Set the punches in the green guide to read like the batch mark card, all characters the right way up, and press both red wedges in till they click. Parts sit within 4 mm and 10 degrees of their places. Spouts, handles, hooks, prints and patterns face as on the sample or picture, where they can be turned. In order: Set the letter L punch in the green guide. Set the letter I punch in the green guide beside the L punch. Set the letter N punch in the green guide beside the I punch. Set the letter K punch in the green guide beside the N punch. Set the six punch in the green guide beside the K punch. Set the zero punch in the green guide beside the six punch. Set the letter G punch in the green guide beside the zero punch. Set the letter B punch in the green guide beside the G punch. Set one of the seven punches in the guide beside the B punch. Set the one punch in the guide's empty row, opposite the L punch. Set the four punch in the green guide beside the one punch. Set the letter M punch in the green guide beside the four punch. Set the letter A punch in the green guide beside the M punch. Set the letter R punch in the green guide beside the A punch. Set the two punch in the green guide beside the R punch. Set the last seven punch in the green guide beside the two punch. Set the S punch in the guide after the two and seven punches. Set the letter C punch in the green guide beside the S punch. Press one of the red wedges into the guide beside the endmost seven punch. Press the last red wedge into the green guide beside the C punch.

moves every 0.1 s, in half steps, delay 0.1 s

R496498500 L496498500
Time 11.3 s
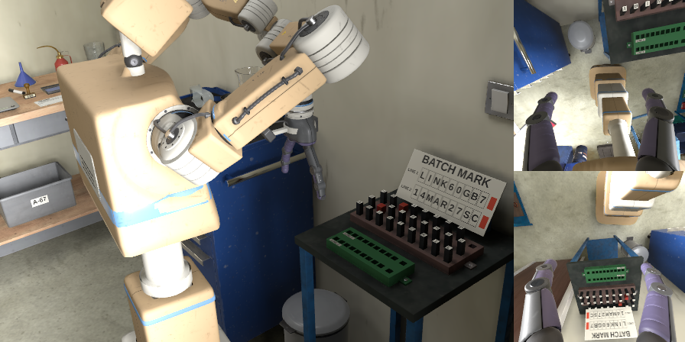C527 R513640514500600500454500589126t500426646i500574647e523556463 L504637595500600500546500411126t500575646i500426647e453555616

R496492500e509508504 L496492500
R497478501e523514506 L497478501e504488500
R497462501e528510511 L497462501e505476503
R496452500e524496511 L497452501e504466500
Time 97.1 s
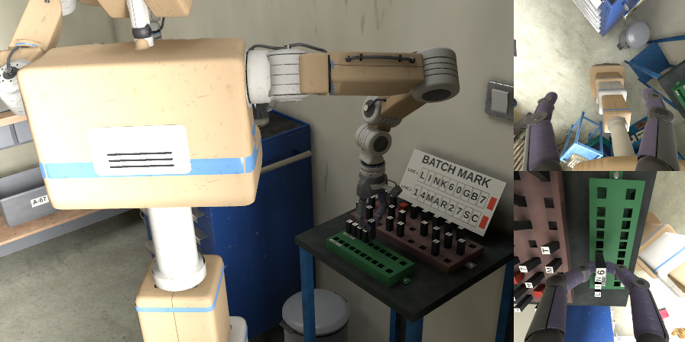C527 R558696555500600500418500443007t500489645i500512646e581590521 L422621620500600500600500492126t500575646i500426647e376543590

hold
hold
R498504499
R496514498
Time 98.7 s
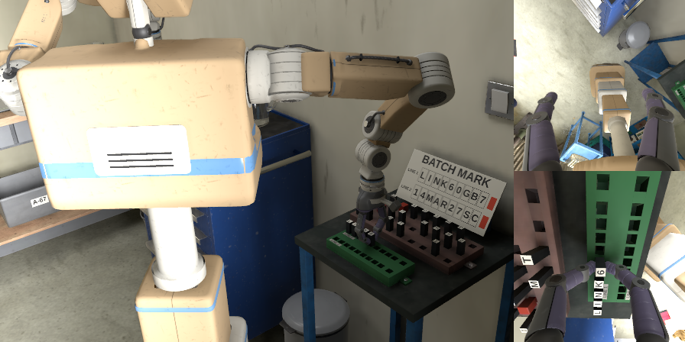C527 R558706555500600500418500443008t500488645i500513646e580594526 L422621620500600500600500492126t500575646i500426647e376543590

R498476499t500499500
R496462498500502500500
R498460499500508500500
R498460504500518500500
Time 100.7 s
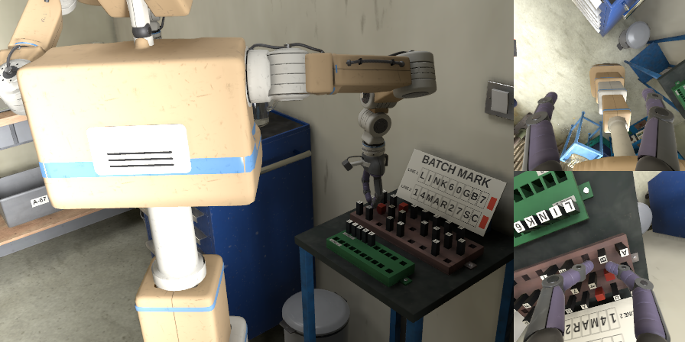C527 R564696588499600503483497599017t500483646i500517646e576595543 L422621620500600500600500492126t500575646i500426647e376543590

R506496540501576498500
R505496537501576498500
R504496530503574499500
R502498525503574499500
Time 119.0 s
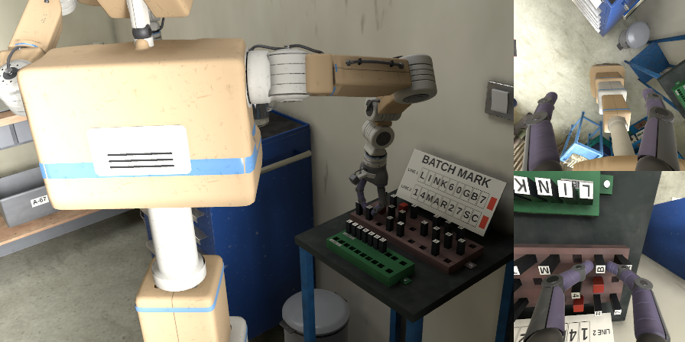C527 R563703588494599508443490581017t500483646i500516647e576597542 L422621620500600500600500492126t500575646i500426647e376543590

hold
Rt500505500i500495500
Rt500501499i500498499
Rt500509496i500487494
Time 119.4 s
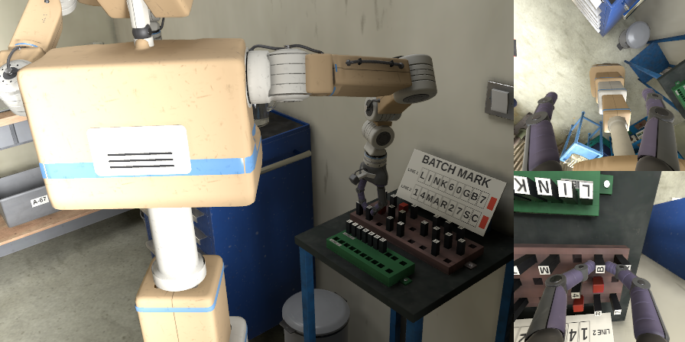C527 R563703588494599508443490581011t500486647i500514647e576597542 L422621620500600500600500492126t500575646i500426647e376543590

Rt500516492i500476487
Rt500522489i500470483
R496496498
Rt500520490
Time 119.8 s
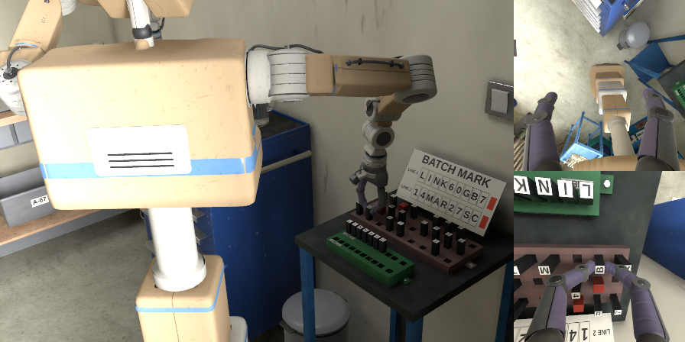C527 R563704588494599508443490581008t500488645i500512646e576597542 L422621620500600500600500492126t500575646i500426647e376543590

hold
R496486498
R498470499
R499446497500498500500
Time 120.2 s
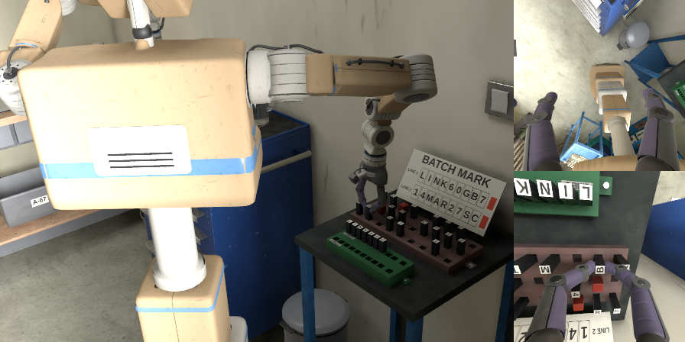C527 R563702588494599508442490581008t500488645i500512646e576597542 L422621620500600500600500492126t500575646i500426647e376543590

R497422497500494500500
R500420487498480499500
R500438471498460499500
R501464454498444499500
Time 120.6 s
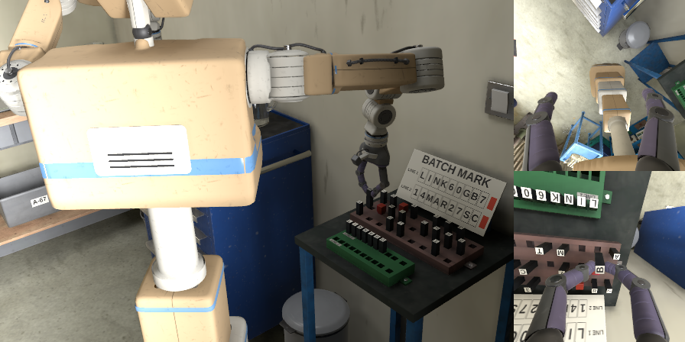C527 R563687587494600507433490574008t500488645i500512646e579591537 L422621620500600500600500492126t500575646i500426647e376543590

R504484434498434499500
R506496421499430497500
R505498414499428497500
R505496412498428499500
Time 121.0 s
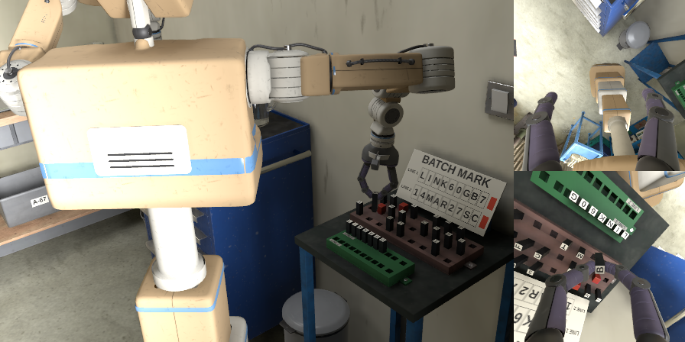C527 R564685572492600503406492533008t500488645i500512646e581588526 L422621620500600500600500492126t500575646i500426647e376543590

R505496414498428499500
R504498416499428497500
R505496418501426498500
R504498429501432498500e493492448 Le508502502
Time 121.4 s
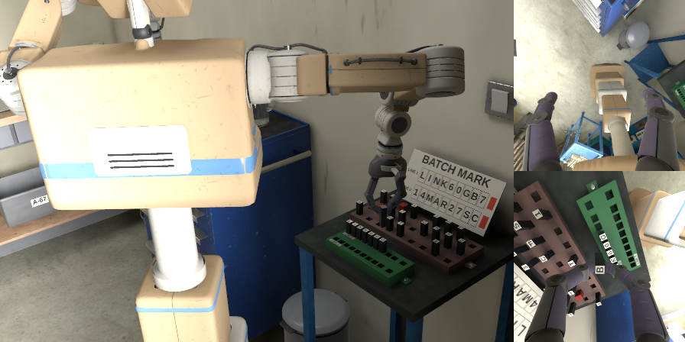C527 R566685553493600498402493479008t500488645i500512646e581585512 L422621620500600500600500492126t500575646i500426647e376543590

R502502444501442498500e493498462
R499516464500458500500
R500536480498478499500
R500542491498492499500
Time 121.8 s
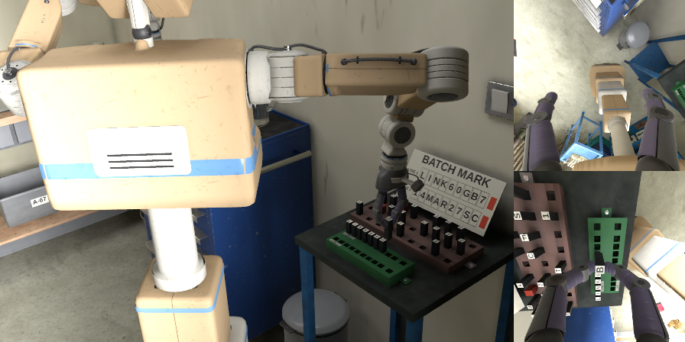C527 R566688543495600497417494444008t500488645i500512646e580584504 L422621620500600500600500492126t500575646i500426647e376543590

R499532497500498500500
R499518497
R497504497
hold
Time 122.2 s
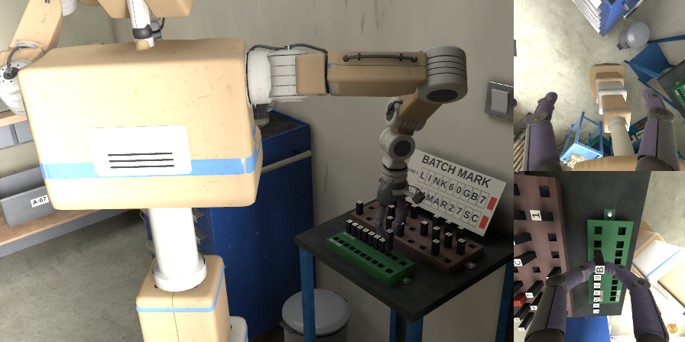C527 R567695542495600496418493443008t500488645i500512646e581585508 L422621620500600500600500492126t500575646i500426647e376543590

R496496498
hold
R498500499
R499508502
R499518502
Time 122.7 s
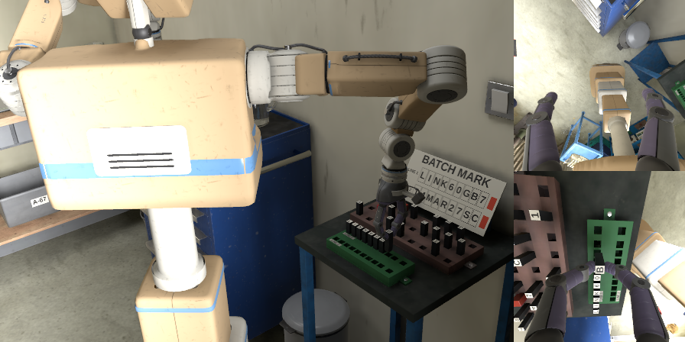C527 R567695542495600496418494443008t500488645i500512646e581585508 L422621620500600500600500492126t500575646i500426647e376543590

R497526501
R496528498
R497522497
R497514497
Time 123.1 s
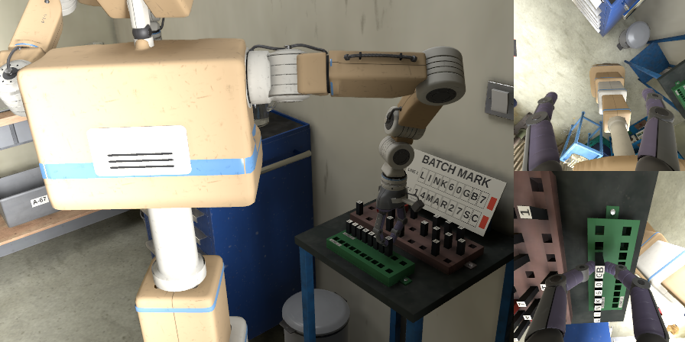C527 R567701543495600496418493443008t500488645i500512646e581588513 L422621620500600500600500492126t500575646i500426647e376543590

hold
hold
hold
R498498499t500510496i500485494
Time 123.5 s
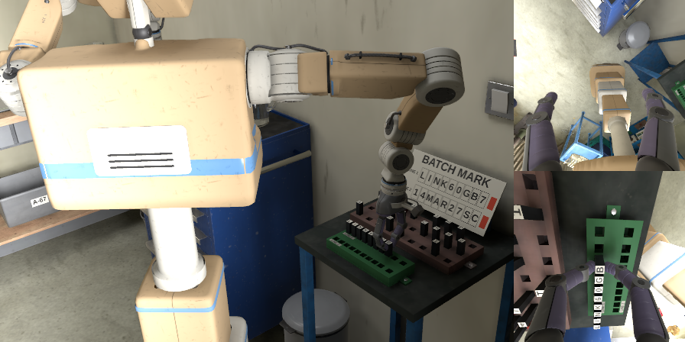C527 R567703543495600496418494443008t500488645i500512646e581588514 L422621620500600500600500492126t500575646i500426647e376543590

R498500499t500500501i500499500
Rt500498500i500502500
R497492497t500497500i500503500
R496478498t500498499
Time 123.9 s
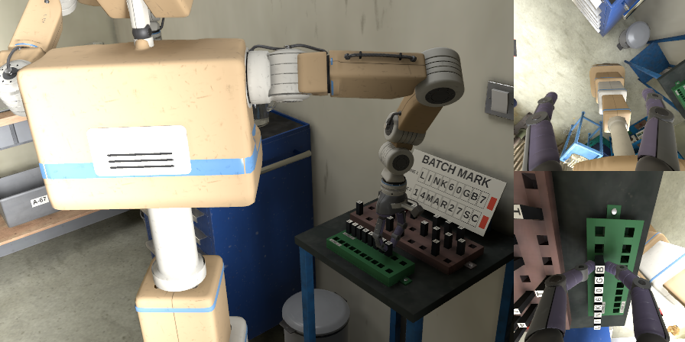C527 R567703543495600496418494443012t500486646i500514646e581589515 L422621620500600500600500492126t500575646i500426647e376543590

R499464502
R505464513
R511472529t500499500
R522484552i500501500
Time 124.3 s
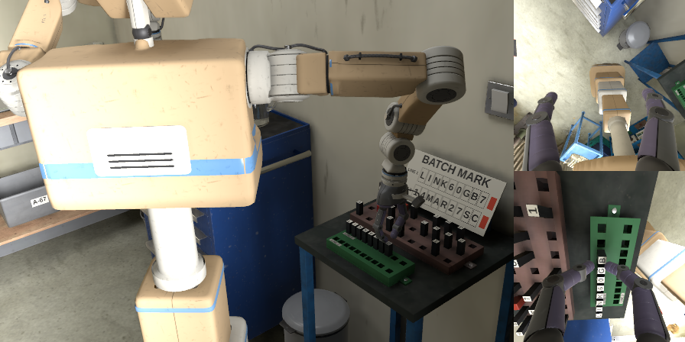C527 R568697545495600496418494443015t500484645i500516646e581587512 L422621620500600500600500492126t500575646i500426647e376543590

R533494572501500498500
R536498583t500499500
R536496585
R534496584e490510579
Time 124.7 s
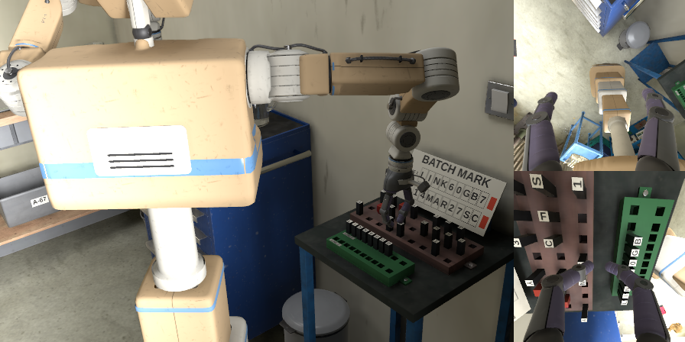C527 R575697562495600497418494443017t500483646i500516646e581589521 L422621620500600500600500492126t500575646i500426647e376543590

R532496579
R528496568
R520504547
R511522525
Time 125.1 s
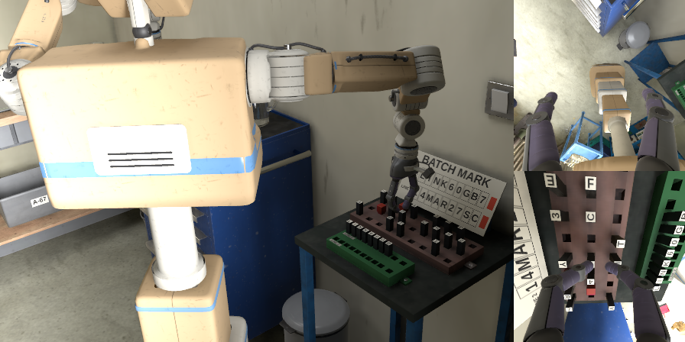C527 R582697578495600497418494443017t500483646i500517646e578591537 L422621620500600500600500492126t500575646i500426647e376543590

R504538506
R500536500
R496524498
R496510498
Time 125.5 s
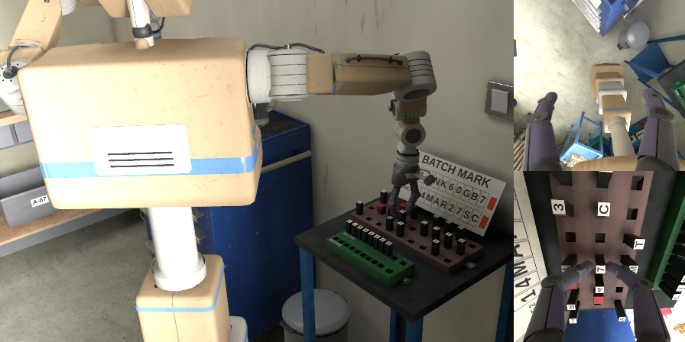C527 R584704580495600496418494443017t500483646i500517646e576596543 L422621620500600500600500492126t500575646i500426647e376543590

R497500497
hold
R499496497501500498500
hold
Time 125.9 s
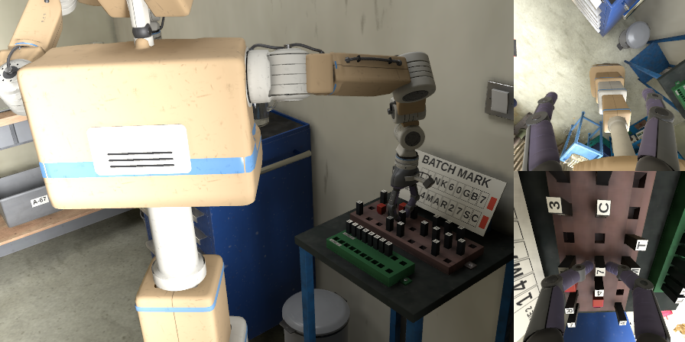C527 R583705580496600497418495443017t500483646i500517646e575597544 L422621620500600500600500492126t500575646i500426647e376543590

hold
hold
hold
R497496497
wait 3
Rt500504501i500496501
hold
Rt500504500i500496500
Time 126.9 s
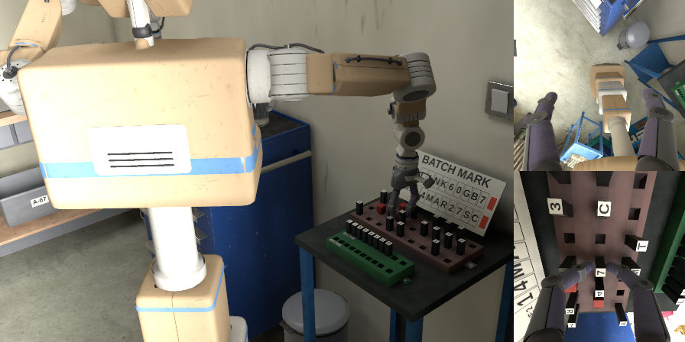C527 R584705580496600497418495443016t500483646i500516646e575597543 L422621620500600500600500492126t500575646i500426647e376543590

Rt500506500i500499500
Rt500508497i500488495
Rt500515493i500476489
Rt500520488i500467481
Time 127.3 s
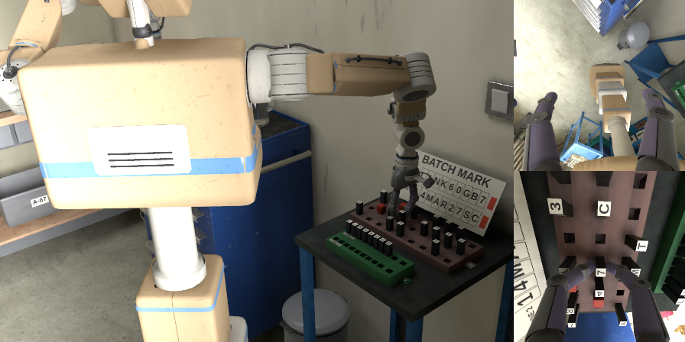C527 R584705580496600497418495443010t500488647i500515647e575597543 L422621620500600500600500492126t500575646i500426647e376543590

Rt500520489i500468482
Rt500520489i500468482
Rt500520490
R497486497
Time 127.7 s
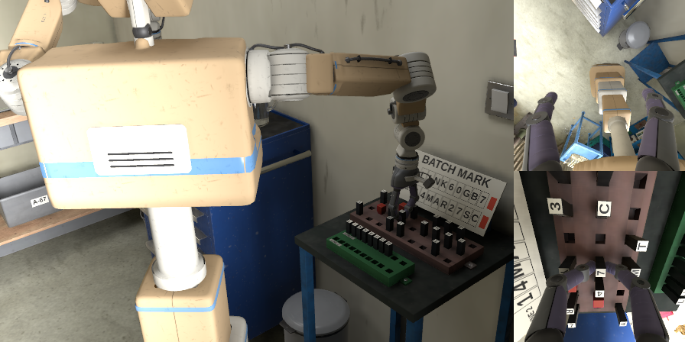C527 R584706580496600497418495443008t500489645i500513646e575597543 L422621620500600500600500492126t500575646i500426647e376543590

R497468497
R496446498
R495422496
R492420483
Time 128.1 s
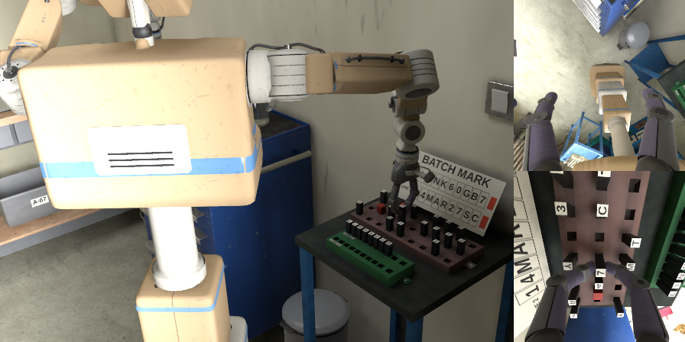C527 R584700580496600497418495443008t500489645i500513646e577594541 L422621620500600500600500492126t500575646i500426647e376543590

R487438465
R480462442500500500500
R472484423
R468494412
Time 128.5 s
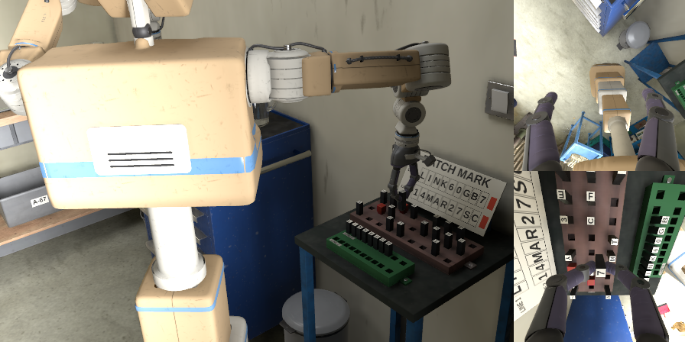C527 R581687573497600498418496443008t500489645i500513646e580588529 L422621620500600500600500492126t500575646i500426647e376543590

R467496405500500500500
R466498407
R467498410500500500500e490494422
R471498420e488496431
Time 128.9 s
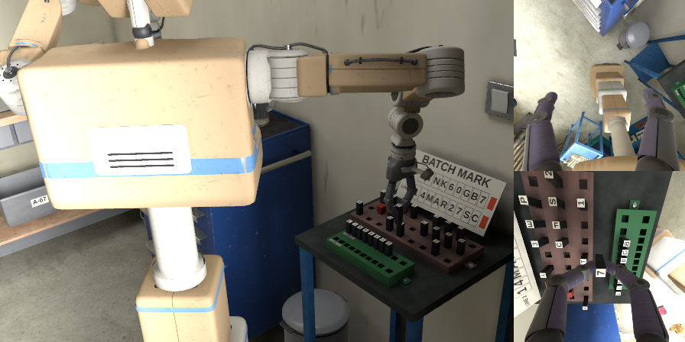C527 R574686553497600498418497443008t500489645i500513646e581585511 L422621620500600500600500492126t500575646i500426647e376543590

R476500434e488496444
R483516455500500500500
R491538476
R495542491
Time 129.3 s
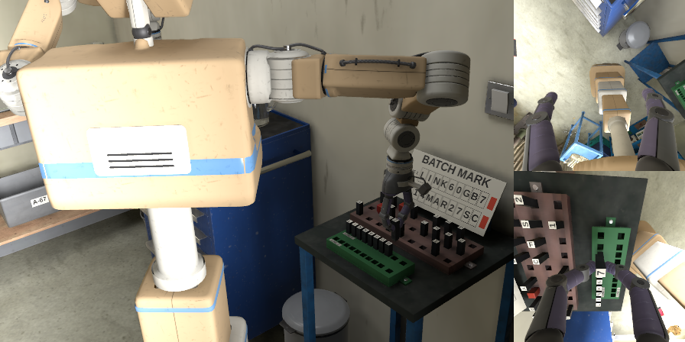C527 R570688539498600498418497443008t500489645i500513646e579585499 L422621620500600500600500492126t500575646i500426647e376543590

R497532497
R499518497
R497504497
hold
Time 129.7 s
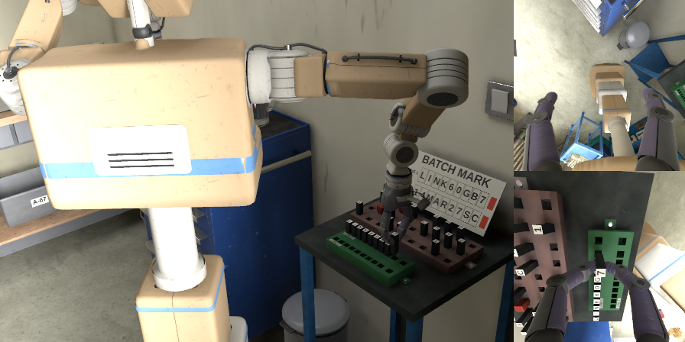C527 R569696538498600498418497443008t500489645i500513646e580586503 L422621620500600500600500492126t500575646i500426647e376543590

hold
hold
R500504500
R500514500
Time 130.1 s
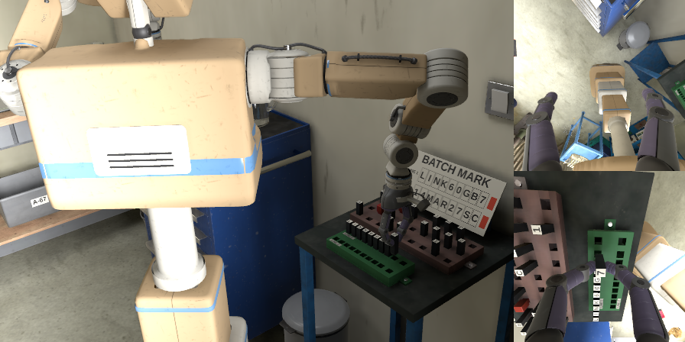C527 R569696538498600498418497443008t500489645i500513646e580586503 L422621620500600500600500492126t500575646i500426647e376543590

R498522499
R498528499
R498526499
R499520497
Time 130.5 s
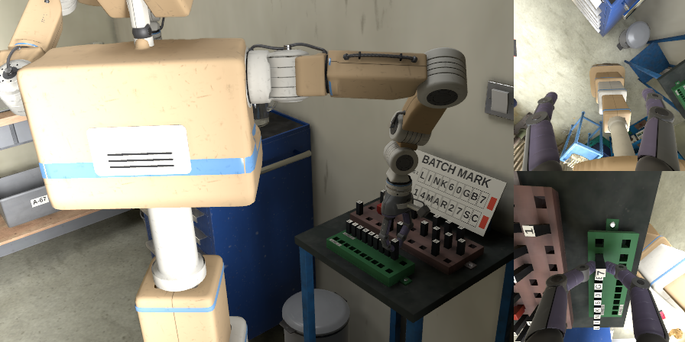C527 R570702538498600498418497443008t500489645i500513646e581587508 L422621620500600500600500492126t500575646i500426647e376543590

R497510497
hold
hold
R498498499t500515493i500475488
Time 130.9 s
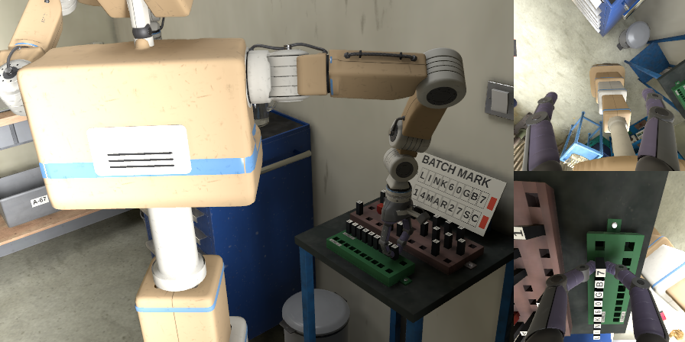C527 R570705538498600498418497443008t500489645i500513646e581588511 L422621620500600500600500492126t500575646i500426647e376543590

R498500499t500505498i500491497
R496496498t500499500i500501500
R497490497t500497500i500503500
R499476497t500496500i500505500e502488490
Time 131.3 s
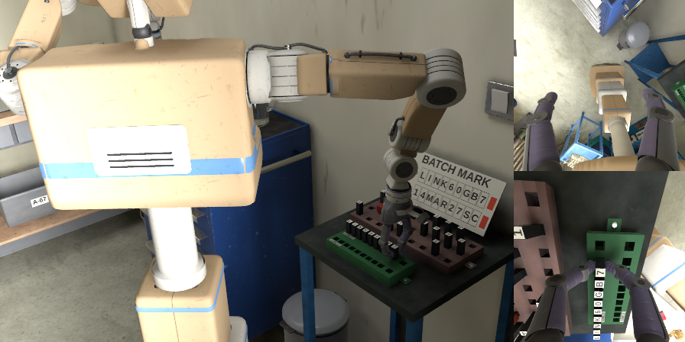C527 R570705538498600498418497443011t500487646i500514647e581588511 L422621620500600500600500492126t500575646i500426647e376543590

R500462500e501484483
R507458499e501482474
R518462499t500498500
R542476504501500498500
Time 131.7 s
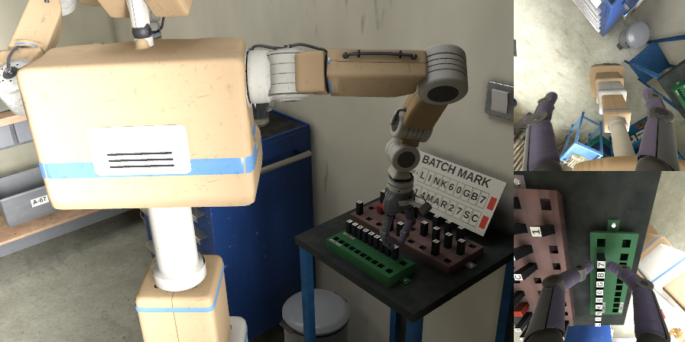C527 R571698539498600498418497443019t500483646i500518647e580585507 L422621620500600500600500492126t500575646i500426647e376543590

R565490508
R577496509503500499500t500499500
R578498508503500497500
R566498506502500496500
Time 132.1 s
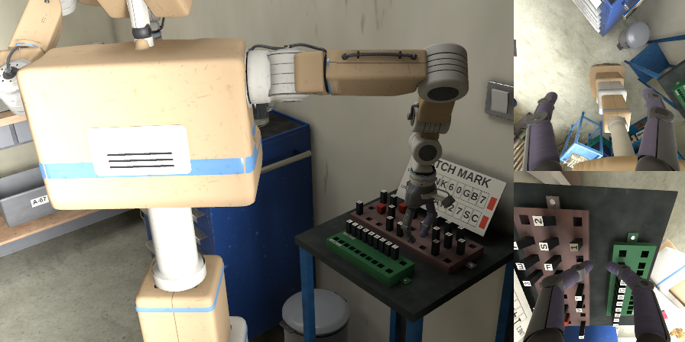C527 R586696540498600500418498443020t500482646i500518647e580584505 L422621620500600500600500492126t500575646i500426647e376543590

R547502504
R523520502
R509538500
R501536498
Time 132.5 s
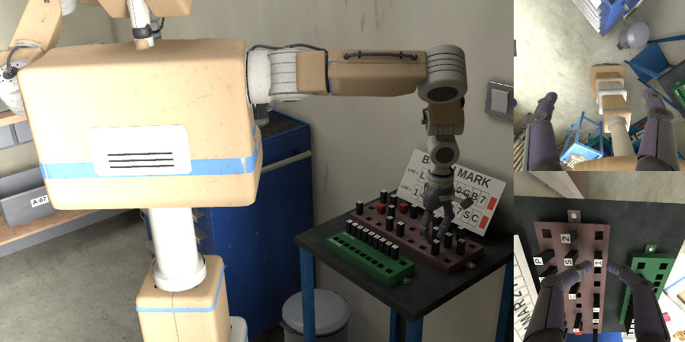C527 R595700542499600500418499442021t500481646i500518647e581585509 L422621620500600500600500492126t500575646i500426647e376543590

R499524497501500498500
R496512498
hold
hold
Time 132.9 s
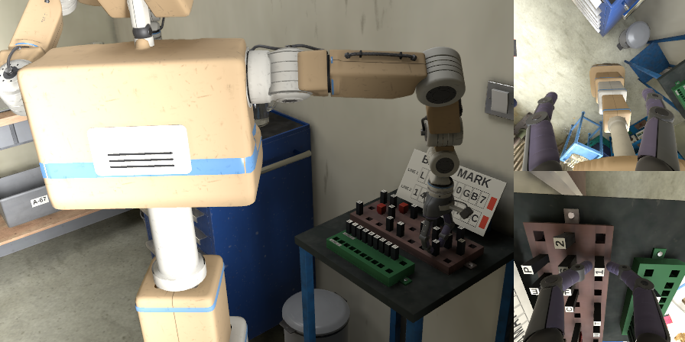C527 R595705542500600500418500442021t500481646i500518647e581588514 L422621620500600500600500492126t500575646i500426647e376543590

hold
Rt500505500i500494500
hold
Rt500505500i500494500
Rt500505500i500494500
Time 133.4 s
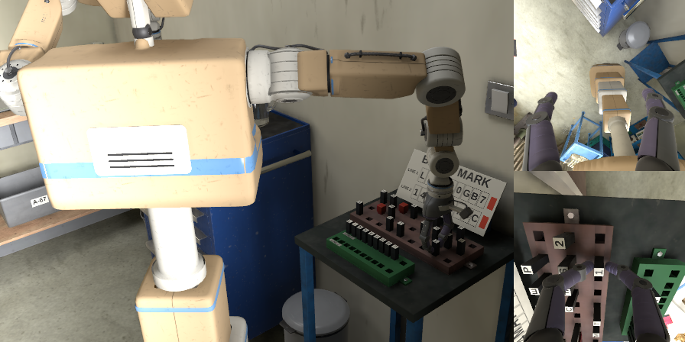C527 R595705542500600500418500442014t500485646i500515647e581588514 L422621620500600500600500492126t500575646i500426647e376543590

Rt500504498i500493497
Rt500512494i500482491
Rt500519490i500471484
Rt500521489i500470482
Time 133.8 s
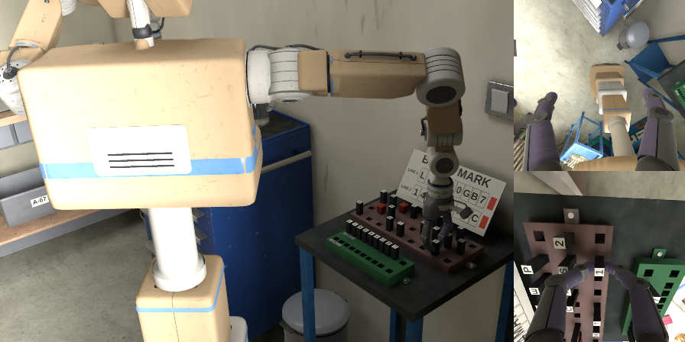C527 R595705542500600500418500442009t500486646i500512647e581588514 L422621620500600500600500492126t500575646i500426647e376543590

Ri500470483
Rt500520490
R497492497
R499478497
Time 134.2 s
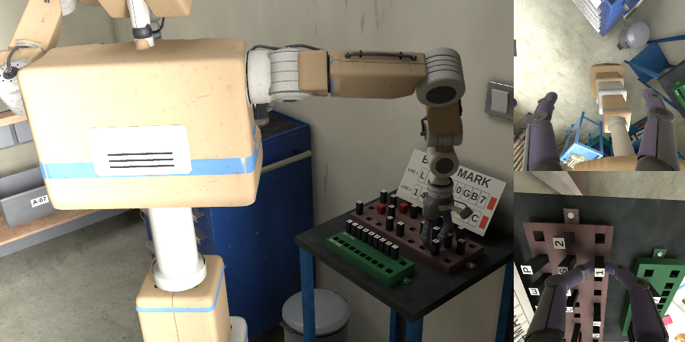C527 R595705542500600500418500442008t500487645i500512646e581588514 L422621620500600500600500492126t500575646i500426647e376543590

R498460499
R496434500
R491418500
R470428508
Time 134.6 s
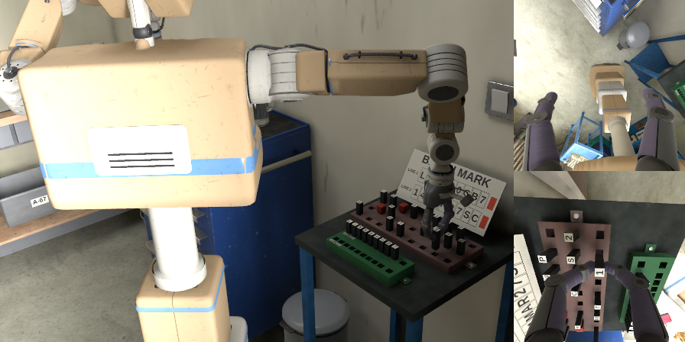C527 R595695542500600500418500443008t500487645i500512646e581585508 L422621620500600500600500492126t500575646i500426647e376543590

R445450519
R421474527e503506503
R404490535e503514521
R397496536
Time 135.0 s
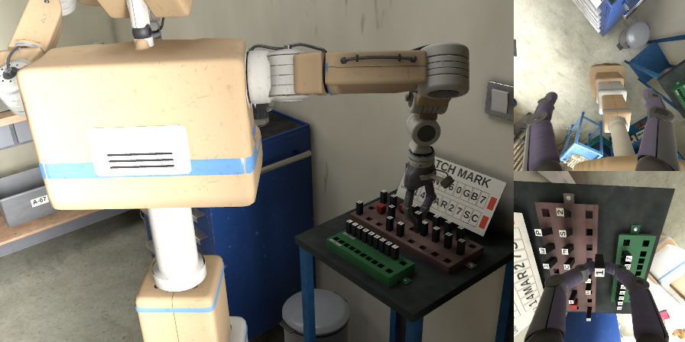C527 R582686547500600500418500442008t500487645i500512646e580582503 L422621620500600500600500492126t500575646i500426647e376543590

R398498534
R395496535
R395496537
R397496536
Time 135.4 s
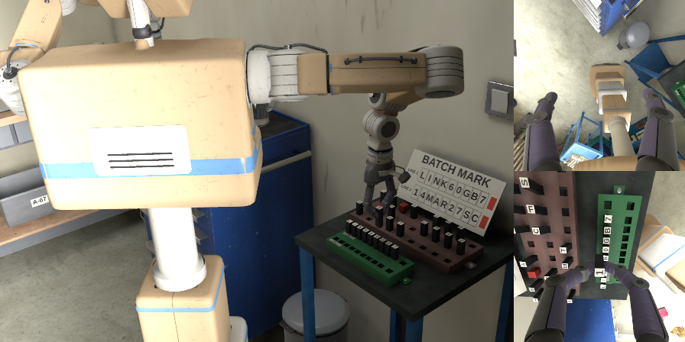C527 R560686555500600500418500442008t500487645i500512646e581586514 L422621620500600500600500492126t500575646i500426647e376543590

R400498535
R414500528
R433506522e479518578
R459526512
